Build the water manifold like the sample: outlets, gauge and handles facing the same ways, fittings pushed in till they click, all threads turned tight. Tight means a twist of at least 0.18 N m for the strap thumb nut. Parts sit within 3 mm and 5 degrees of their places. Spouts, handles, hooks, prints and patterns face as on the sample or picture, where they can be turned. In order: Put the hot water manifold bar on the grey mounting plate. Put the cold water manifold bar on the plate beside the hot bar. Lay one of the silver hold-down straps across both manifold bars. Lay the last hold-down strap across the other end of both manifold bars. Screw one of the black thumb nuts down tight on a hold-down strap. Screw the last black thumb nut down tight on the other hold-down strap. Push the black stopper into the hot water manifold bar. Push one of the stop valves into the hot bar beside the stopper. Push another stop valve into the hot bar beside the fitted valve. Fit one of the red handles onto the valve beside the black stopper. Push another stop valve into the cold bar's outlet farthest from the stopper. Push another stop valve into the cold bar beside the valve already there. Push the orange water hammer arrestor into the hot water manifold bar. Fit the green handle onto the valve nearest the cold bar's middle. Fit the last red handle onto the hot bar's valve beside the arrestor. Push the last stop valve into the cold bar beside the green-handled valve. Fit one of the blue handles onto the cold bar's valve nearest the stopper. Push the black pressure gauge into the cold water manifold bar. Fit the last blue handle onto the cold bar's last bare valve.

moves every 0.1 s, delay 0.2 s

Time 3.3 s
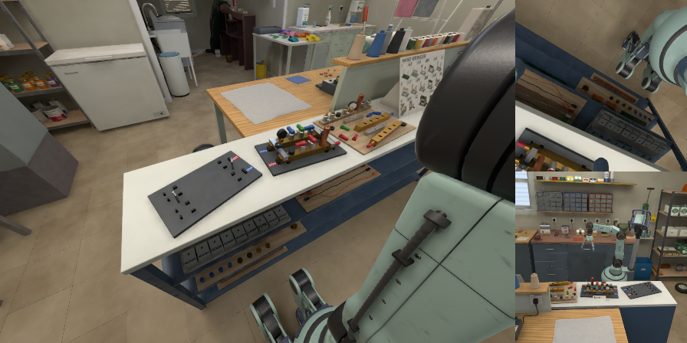C545 R617550303500600500413500450142t500418647i571541647m429541647e540508269 E470546

hold
R500499500
R500495499e501495499
R501490498e502489497
R502485497e503483495
R503480495501500500500e504479494
R504475494501500501500e505477493
R504470493501500501500e506476494
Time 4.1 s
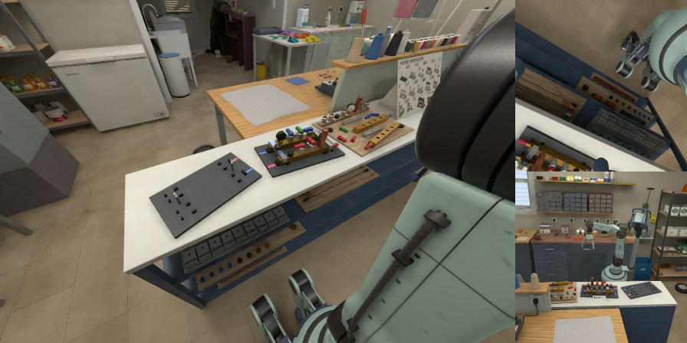C545 R617550303500600500413500450142t500418647i571541647m429541647e540508269 E470546

R504473494501500501500e505476494
R503476495e504477494
R502479496501500500500e502477494
R502479496e502477494
R502479496501500501500e503478495
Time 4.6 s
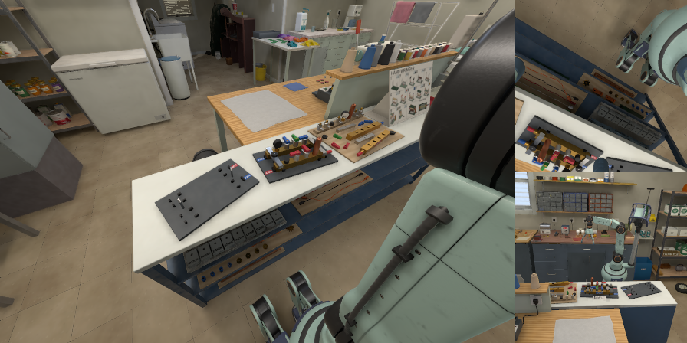C545 R617548303498600502413500450142t500418647i571541647m429541647e541508269 E470546

R502479497e503479496
R501479498e502479496
R501481499501500500500e501479496
R501480499e501479497
R501480498501500501500e501480497
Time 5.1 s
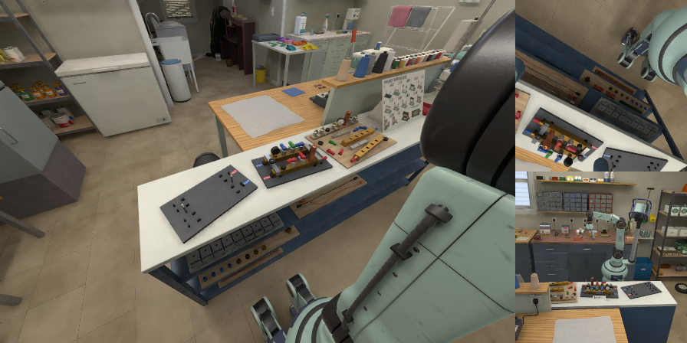C545 R616548304498600503413500450142t500418647i571541647m429541647e540508269 E470546

R500481499e501480498
R500481500e501480498
R500480500501500500500e500480498
R500480500e500480499
R500481500501500501500e501480499
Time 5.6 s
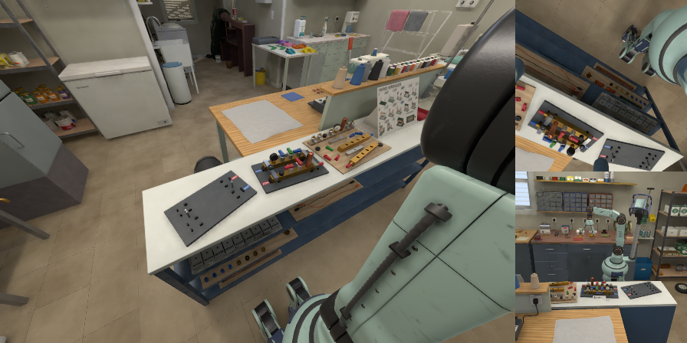C545 R616548305497600505413500450142t500418647i571541647m429541647e540506269 E470546

R500480500e501479499
R500478501501500501500e501479499
R499478501e500478499
R499478501502500501500e500477499
R499479501e500476498
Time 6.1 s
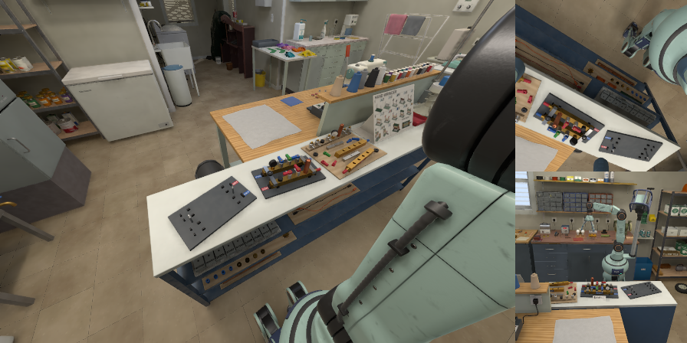C545 R615548306496600507413500450142t500418647i571541647m429541647e541507269 E470546

R500483501502500501500e499476498
R500488501e499482498
R500494501e499491499
hold
hold
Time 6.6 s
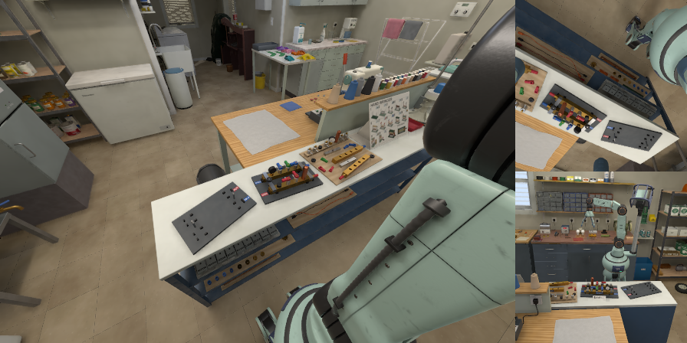C545 R615550307494599510413500450142t500418647i571541647m429541647e540507268 E470546

hold
hold
hold
B500499500
B501496500
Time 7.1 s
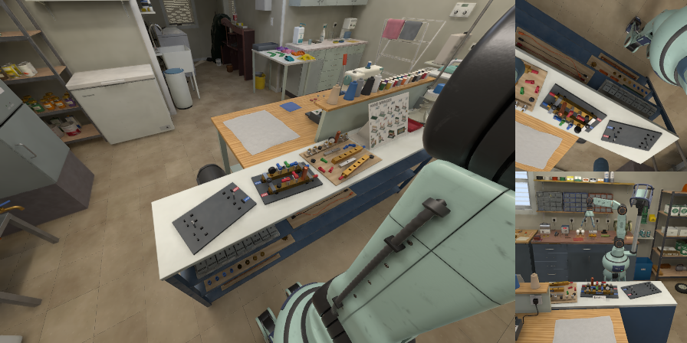C545 R615550307494599510413500450142t500418647i571541647m429541647e540507269 E470546

B502491499
B502486499
B503482499
B504479498
B504475498
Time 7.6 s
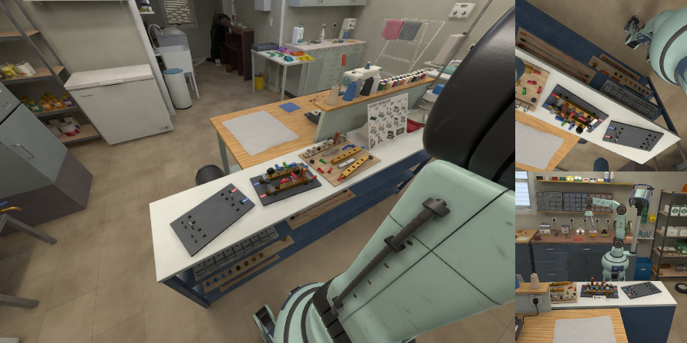C545 R615550307494599510413500450142t500418647i571541647m429541647e541507269 E470546

B504472498
B505469498
B506467497
B506465497
B506463497
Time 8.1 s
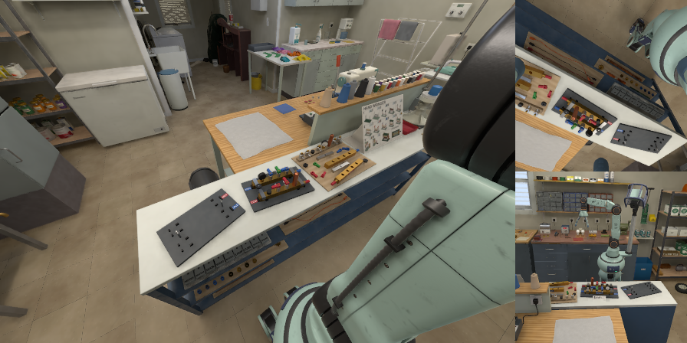C545 R615550307494599510413500450142t500418647i571541647m429541647e540507269 E470546

B506462497
B506463497
B506463497
B506463497
B506465497
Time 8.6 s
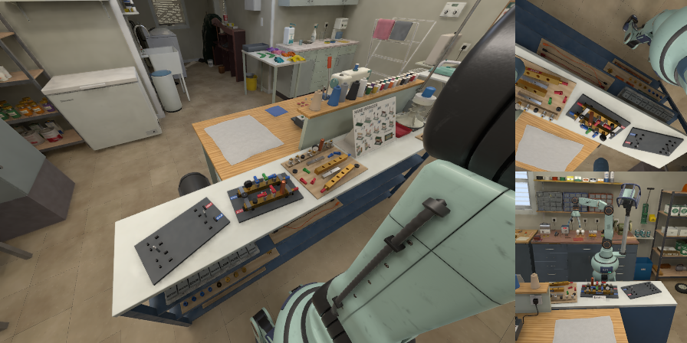C545 R615550307494599510413500450142t500418647i571541647m429541647e540507269 E470546

B506466497
B505469498
B505471498
B504474498
B503478498
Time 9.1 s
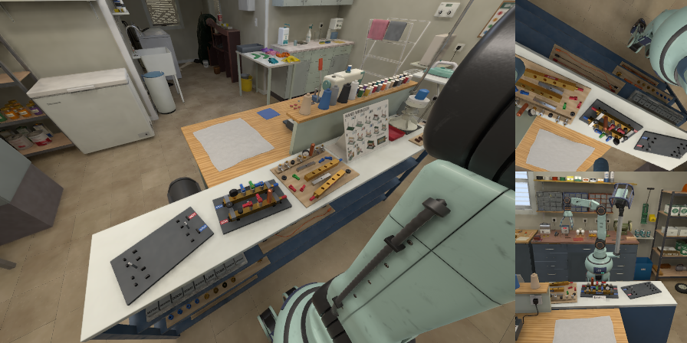C545 R615550307494599510413500450142t500418647i571541647m429541647e540507268 E470546

B503482499
B503486499
B502490499
B501494499
hold
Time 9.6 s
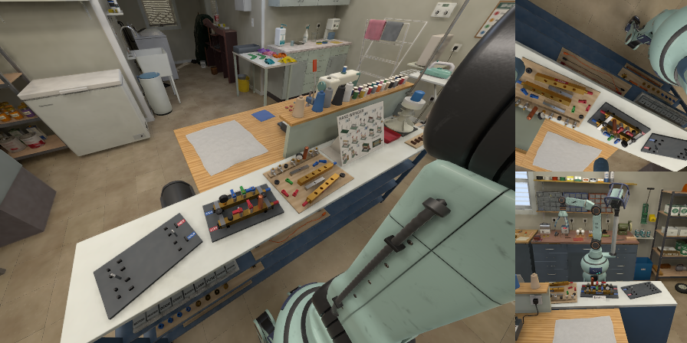C545 R615550307494599510413500450142t500418647i571541647m429541647e540507269 E470546

hold
hold
hold
hold
E506500
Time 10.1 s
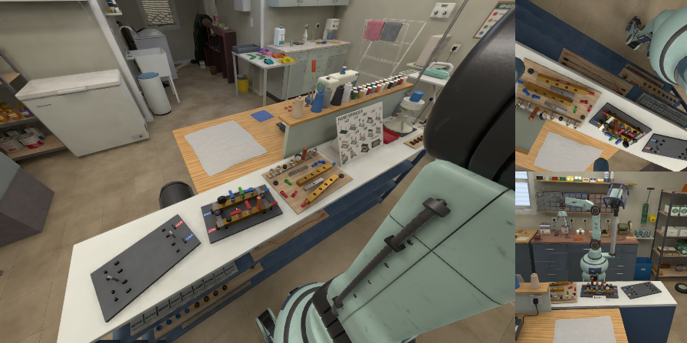C545 R615550307494599510413500450142t500418647i571541647m429541647e540507269 E470546

E526501
E555503
E579505
E585505
E567504
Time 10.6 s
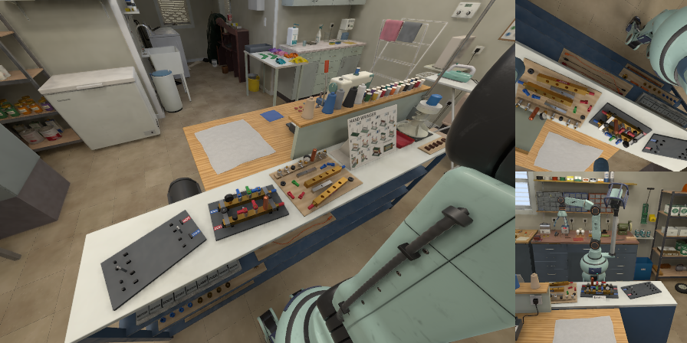C546 R621550296495599510409500459142t500418647i571541647m429541647e544507265 E475546

hold
hold
hold
hold
hold
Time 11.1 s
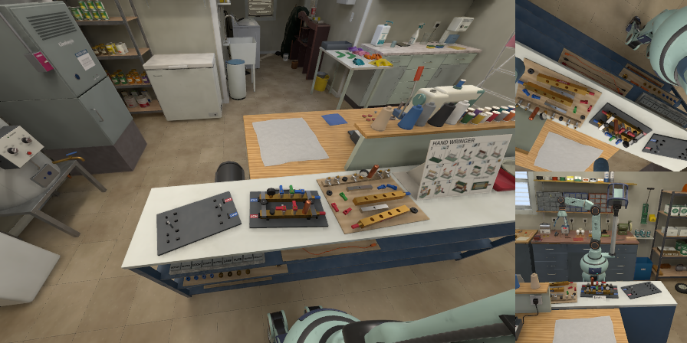C547 R636549255499599511401500489142t500418647i571541647m429541647e552506249 E494547

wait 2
R500509508500492500500t500512500i490494500m510494500
R501520517500483500500
R501529524499473500500t500511499i491495499m509495499
R501534529499465500500t500507499i491495499m509495499
R501538533499458499500t500506500i490495500m510495500
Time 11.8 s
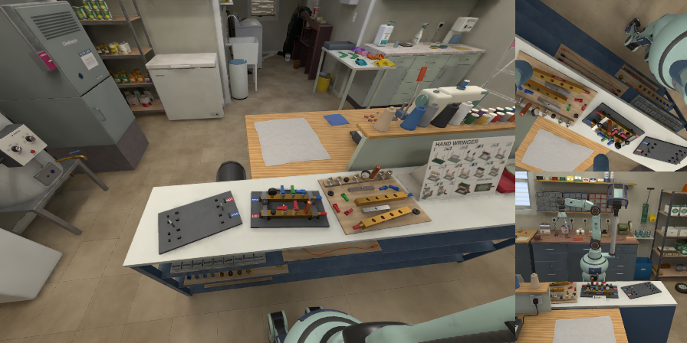C547 R636553258497599511403500478129t500428647i563536647m437536647e552506249 E494547

R502539534500453499500t500505500i489494500m510494500
R501538533500451499500t500506500i489494500m511494500
R501537532500450499500t500507500i490494500m510494500
R501535530500450499500t500508500i490494500m510494500
R501533528501451499500t500508500i490494500m510494500
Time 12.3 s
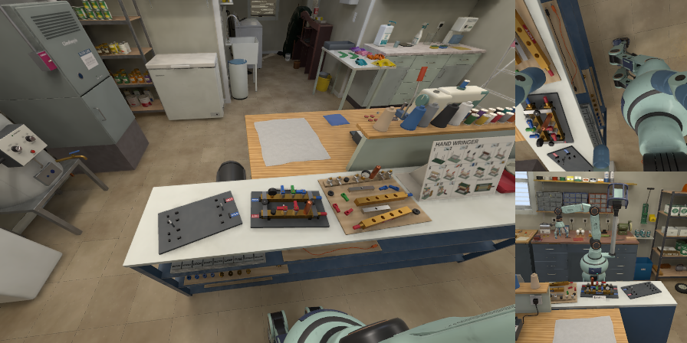C547 R637574274492600504449499414101t500437647i549528647m451529647e558507251 E494547

R500533528501451499500t500509500i490494500m510494500
R500532528501451498500t500509500i490494500m510494500
R501532527501451499500t500509500i491495500m509495500
R501531526502450499500t500512500i496497500m504497500
R501531526502451499500t500512500i496498500m504498500
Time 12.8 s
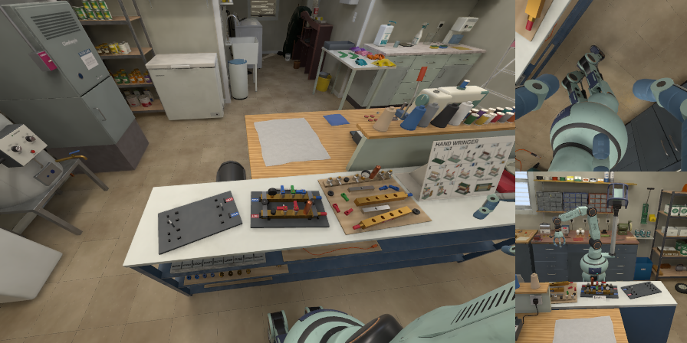C547 R637591289493600497530499405073t500449647i536521647m464521647e565509257 E494547

R500531526502451499500t500511500
R500531527502450500500t500507498i487493496m513493496
R500531526501450500500t500504500i499500500m501499500
R501532526501451500500t500508498i491495497m509494497
R501532527502451500500t500500501i505503502m495503502
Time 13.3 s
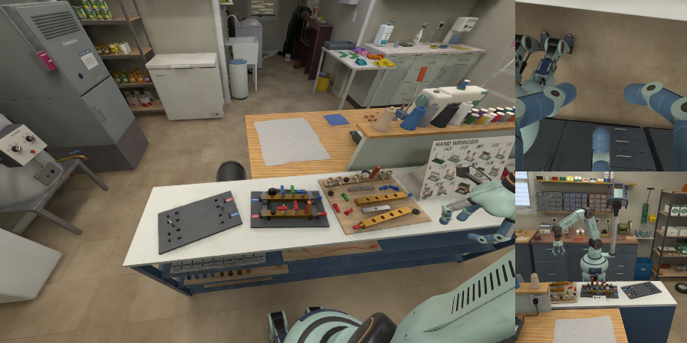C547 R638610305499600495597500477047t500466646i526515646m474515646e572512264 E494547

R501533528502450500500
R501534529502450501500
R501535530502450501500
R501537531501450501500
R501538532501451501500i501500500
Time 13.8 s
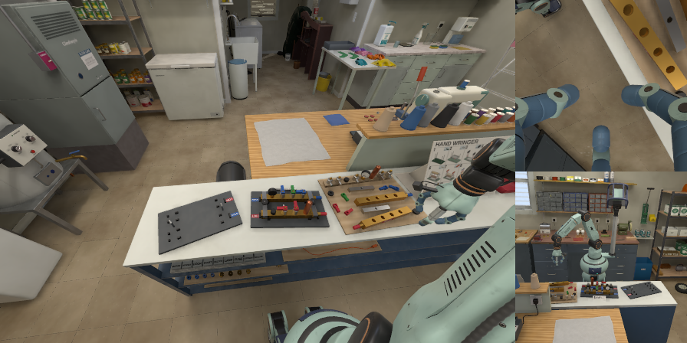C547 R638628320502600498576500565046t500468646i526516647m473515647e580519275 E494547

R501541533501451501500
R501540533501456501500
R500537529501464501500
R500532519501476500500
R500525509501487500500
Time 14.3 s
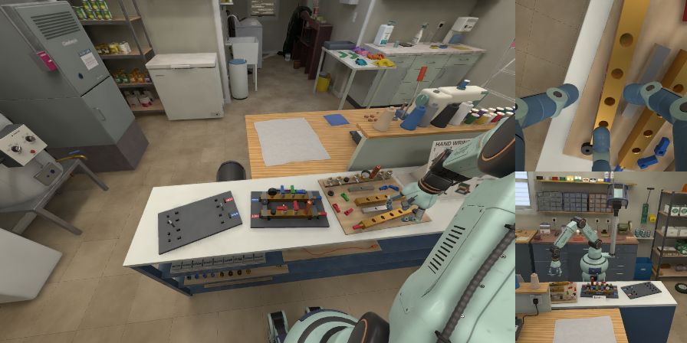C547 R639649338500600500496500600048t500468647i528516647m473516647e590532290 E494547

R500514503501494500500
R500505500
hold
hold
R500507500499501499500
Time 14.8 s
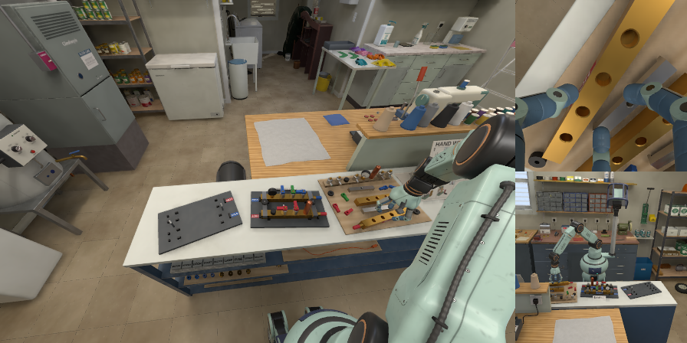C547 R639660343499600500471499596048t500468647i528516647m473516647e594540296 E494547

R500515500
R500520501
R500521500
R500517500
R500510500
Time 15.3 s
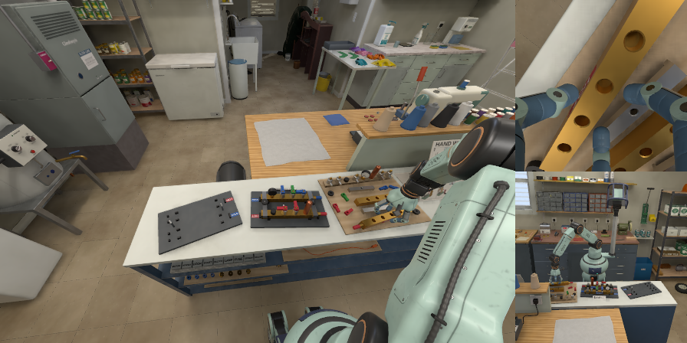C547 R639665343500600500472501596048t500468647i528516647m473516647e595543298 E494547

R500504500
hold
hold
Rt500506500i494497500m506497500
Rt500512500i489494500m511494500
Rt500512500i489494500m511493500
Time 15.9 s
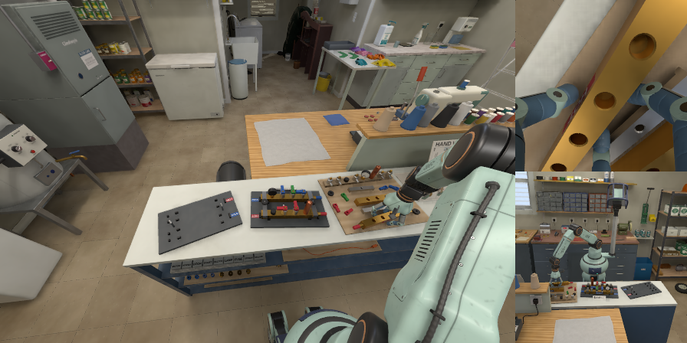C547 R639671343500600500472500596048t500468647i528516647m473516647e596546300 E494547

Rt500505498i493495497m507495497
R500501500t500518490i480486486m520485486
Rt500529482i468478473m532478473
R500498500t500533480i469478473m531477473
R500487500t500536478i478477480m523477479
